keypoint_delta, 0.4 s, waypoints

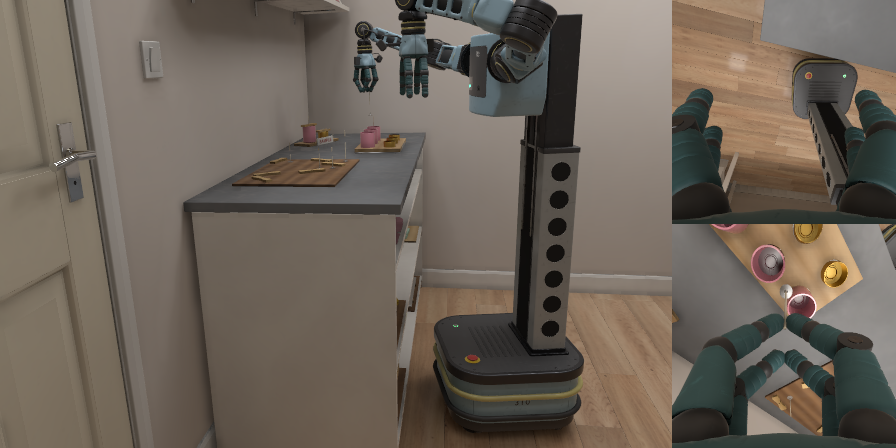R 114 105 2344, 0 100 -1, 65 -1 -76, 0, tips 18 -7 131, 19 9 131, -19 7 131, -19 -7 131. L 190 76 1466, 0 100 0, -2 0 100, 112, tips 19 66 131, 19 -66 131, -19 -66 131, -19 66 131. Base. Camera 1171, -1 27 96, 100 4 0

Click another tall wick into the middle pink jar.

R513501535502499499496499506t500501500i500498500m500499499r500502500 L500500500 B500500500
